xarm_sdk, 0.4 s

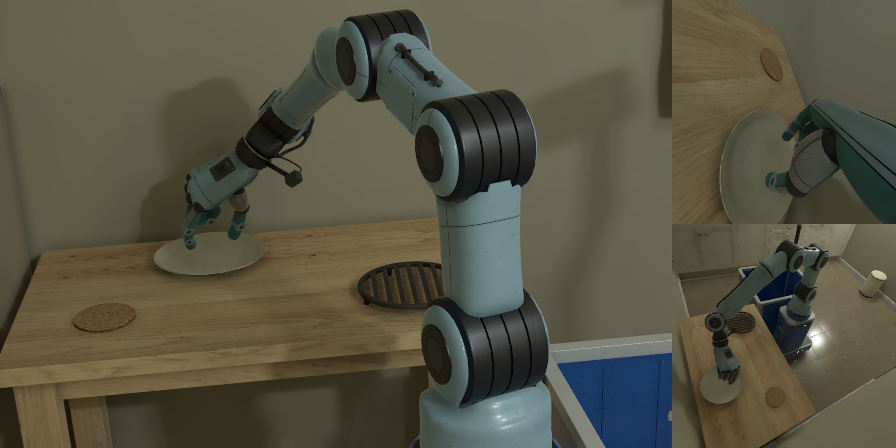R 594 -653 56, 16 -40 -91, 93 37 0, 38, tips 18 17 148, 18 95 149, 8 51 89, -12 47 79, -25 47 71. Camera 501 1192 761, -6 -93 -35, -99 9 -6
arm.set_servo_cartesian([593.6, -653.0, 56.5, -180.0, 25.2, 111.7])
arm.set_gripper_position(287)
arm.move_thumb(18.1, 16.7, 148.0)
arm.move_index(18.0, 94.6, 149.0)
arm.move_middle(7.8, 51.4, 88.6)
arm.move_ring(-12.1, 47.5, 78.8)
arm.move_little(-25.2, 46.6, 71.2)

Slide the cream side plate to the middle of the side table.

arm.set_servo_cartesian([591.8, -645.8, 35.1, -180.0, 25.3, 112.2])
arm.set_gripper_position(285)
arm.move_thumb(18.1, 16.6, 148.1)
arm.move_index(18.0, 94.4, 149.1)
arm.move_middle(7.7, 51.5, 87.8)
arm.move_ring(-12.2, 47.5, 78.8)
arm.move_little(-24.8, 46.7, 71.4)
